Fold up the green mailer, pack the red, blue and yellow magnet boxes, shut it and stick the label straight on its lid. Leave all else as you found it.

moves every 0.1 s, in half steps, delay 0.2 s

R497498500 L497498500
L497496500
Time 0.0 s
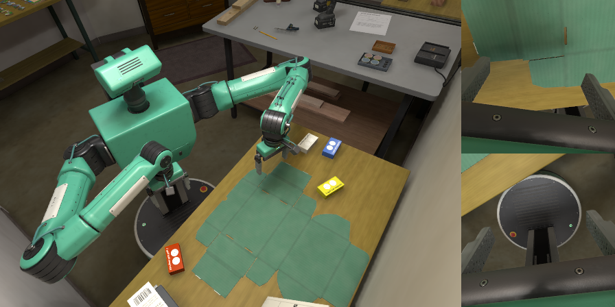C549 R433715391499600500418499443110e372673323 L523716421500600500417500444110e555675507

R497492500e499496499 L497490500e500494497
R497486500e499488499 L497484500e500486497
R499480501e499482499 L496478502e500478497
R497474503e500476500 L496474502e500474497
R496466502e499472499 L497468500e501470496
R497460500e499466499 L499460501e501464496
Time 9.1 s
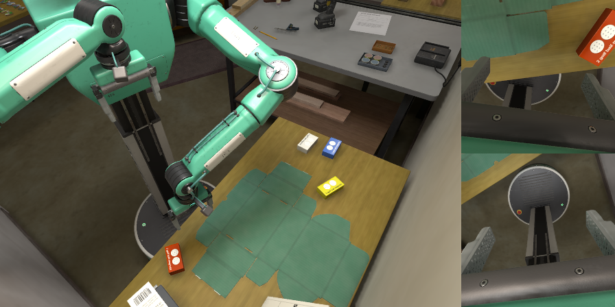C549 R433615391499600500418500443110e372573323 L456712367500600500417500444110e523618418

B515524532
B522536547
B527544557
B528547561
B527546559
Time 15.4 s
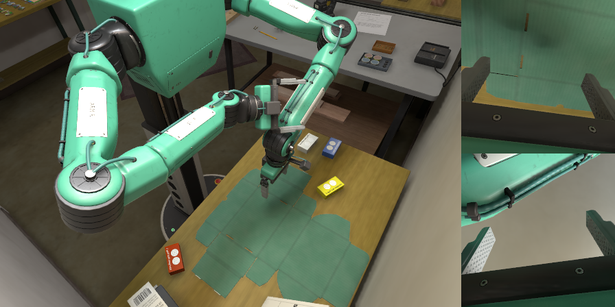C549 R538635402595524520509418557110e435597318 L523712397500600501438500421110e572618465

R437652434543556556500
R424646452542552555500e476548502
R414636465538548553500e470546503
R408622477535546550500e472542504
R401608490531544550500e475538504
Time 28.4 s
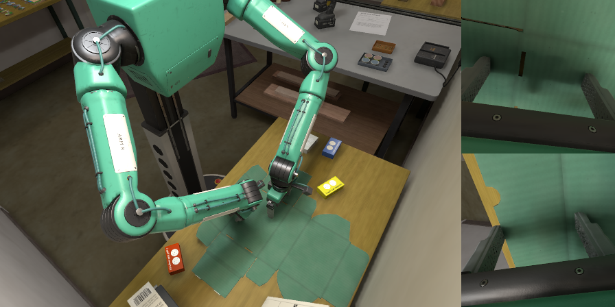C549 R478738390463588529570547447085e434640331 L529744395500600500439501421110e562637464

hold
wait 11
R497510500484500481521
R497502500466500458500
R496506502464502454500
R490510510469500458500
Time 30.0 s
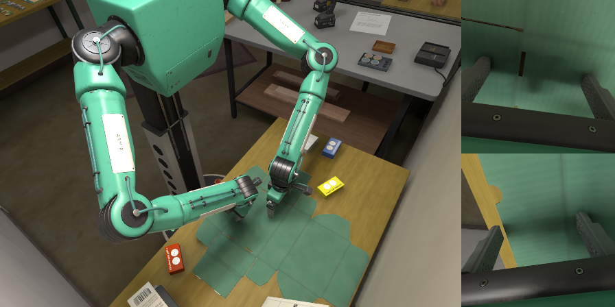C549 R478739389473594519575533443100e432639330 L529744395500600500439501421110e562637464

R490514510469500460500
R496516505473500466500
R511508495483500475500
R518498489491500486500
R514484491487500483500
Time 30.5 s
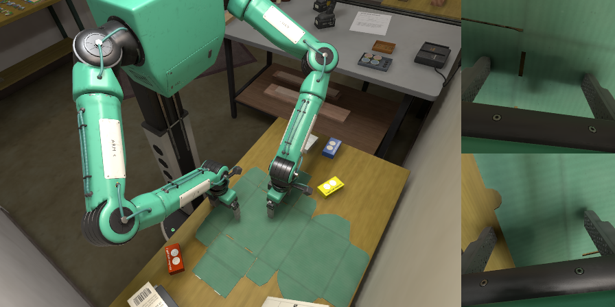C549 R477742391510599492579487440106e422643330 L529744395500600500439500421110e562637464

R504472498480498476500
R500464500479498475500
R503460500480500476500e489504502
R511460495489500485500
R516464492496500495500
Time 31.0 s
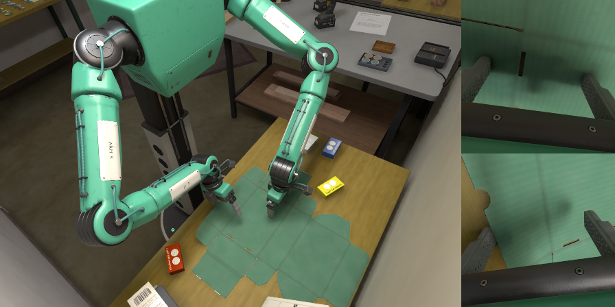C549 R479735389529593477574463444106e417645331 L529744395500600500439501421110e562637464

R522466486
R526470482
R534472478
R540476472502500501500
R553488462507502510500e529466484
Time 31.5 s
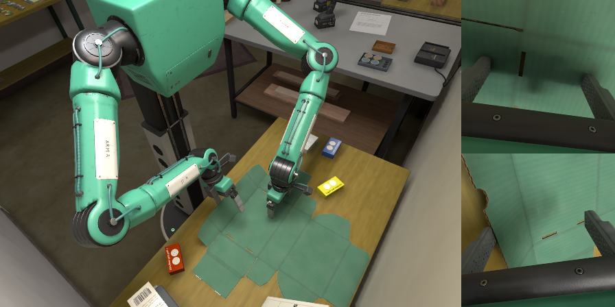C549 R483726386533591475573459445107e417642329 L529744395500600500439501420110e562637464

R560504455515502521500e543460485
R563516454517500520500
R559528456516500519500
R551540463513500517500
R541544471509500511500
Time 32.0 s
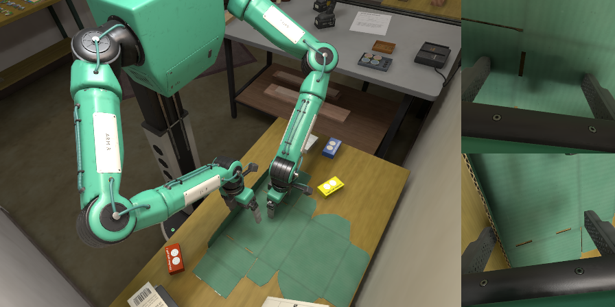C549 R496726375519597485577476441106e425633325 L529744395500600500439501420110e562637464

R522528484505502506500
R505510496502502501497
R489498505502500501500
R472488512504500505489
R448478517507500510500
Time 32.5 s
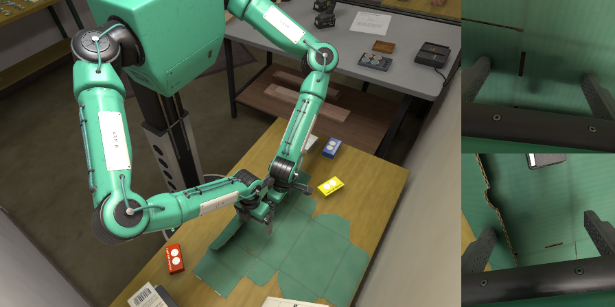C549 R503732371510599492579487440105e432633327 L529744395500600500439500420110e562637464

R432466522509500511483e466476482
R420462518502500504500e450472481
R417460509496500495481
R416466503491500489500
R414476496487500483483
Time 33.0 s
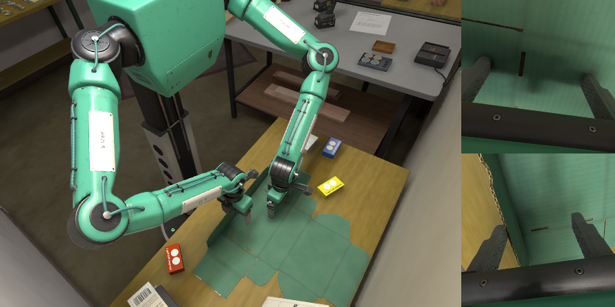C549 R486724375504600496579494439068e423629323 L529744395500600500439500420110e562637464

R414492489484500481500
R416508483483500480486
R418516480484500478500
R423516481485500479493
R439512485487498483500
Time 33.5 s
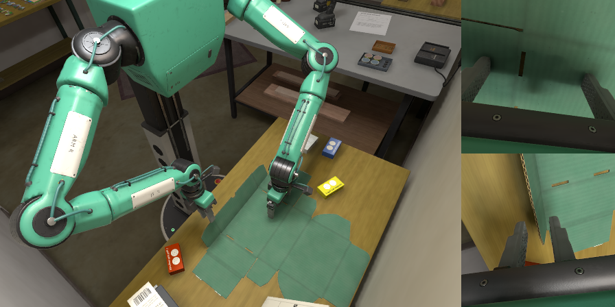C549 R464721373520597485577475441027e396625322 L529744395500600500439500420110e562637464

R460508491491498489500
R482504494
R496502499498500499500
hold
hold
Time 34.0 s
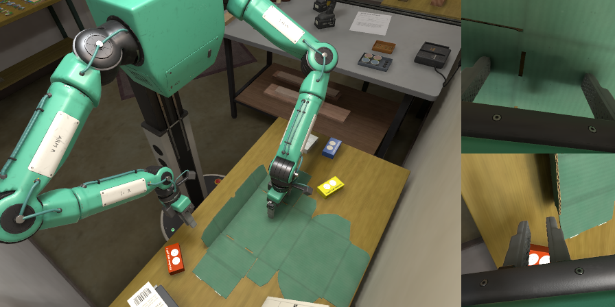C549 R450724369532591476573460444020e379623325 L529744395500600500439500420110e562637464

R502498501
hold
R503498500
R503500500
hold
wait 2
